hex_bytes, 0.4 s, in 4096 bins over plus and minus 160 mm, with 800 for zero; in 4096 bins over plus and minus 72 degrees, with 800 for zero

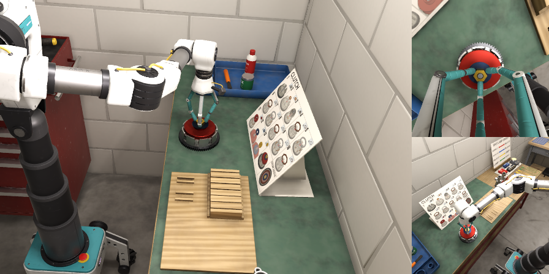R 38 892 1159, 0 100 0, -91 0 -42, 30, tips 0 -21 200, 19 11 200, -19 11 200. Base. Camera 977, 4 64 77, 100 -7 0

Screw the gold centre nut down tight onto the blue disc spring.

8007FB7FC7FE7FC9EFEFD8008B07C87227897B98D278C7BA800800800
